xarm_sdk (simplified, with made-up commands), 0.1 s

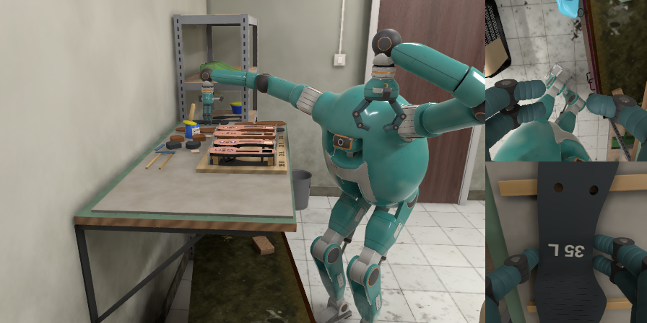R 259 -785 25, 0 1 -100, 66 75 1, 51, tips 0 -34 145, 12 33 146, -12 34 147. L 367 273 199, 0 0 -100, 65 -76 0, 35, tips 0 27 130, 12 -26 131, -12 -26 131. Base. Camera 1284 868 466, -57 -76 -33, -80 60 -1
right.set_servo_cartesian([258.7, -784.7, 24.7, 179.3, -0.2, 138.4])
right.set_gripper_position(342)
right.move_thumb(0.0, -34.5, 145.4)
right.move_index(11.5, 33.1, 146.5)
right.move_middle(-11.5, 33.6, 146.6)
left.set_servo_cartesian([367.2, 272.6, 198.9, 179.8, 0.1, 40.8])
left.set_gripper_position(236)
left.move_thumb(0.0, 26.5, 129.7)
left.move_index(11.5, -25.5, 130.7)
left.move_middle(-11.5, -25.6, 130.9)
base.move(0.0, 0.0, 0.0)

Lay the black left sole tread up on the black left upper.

right.set_servo_cartesian([258.7, -784.7, 28.2, 179.2, -0.2, 138.4])
right.set_gripper_position(213)
right.move_thumb(0.0, -7.3, 136.5)
right.move_index(11.5, 12.5, 141.5)
right.move_middle(-11.5, 12.9, 141.7)
left.move_thumb(0.0, 26.1, 129.6)
left.move_index(11.5, -24.8, 130.6)
left.move_middle(-11.5, -25.1, 130.8)
base.move(0.0, 0.1, 0.0)
